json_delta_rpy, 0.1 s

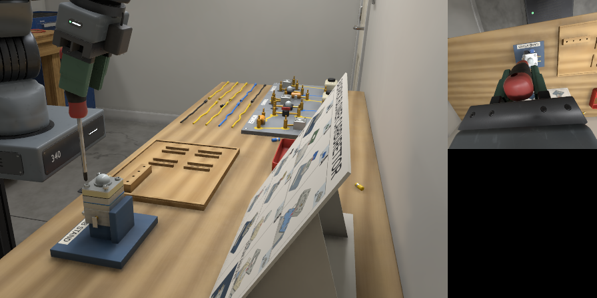R 398 -287 1091, -32 1 -95, 2 100 0, 33. Base. Camera 707 -832 1221, -18 92 -36, 98 20 1

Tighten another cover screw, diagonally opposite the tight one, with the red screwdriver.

{"arm": {"position": {"x": -0.9, "y": 2.2, "z": -0.5}, "rotation": {"roll": 0.0, "pitch": 0.0, "yaw": 12.6}, "grip": 0.00}}
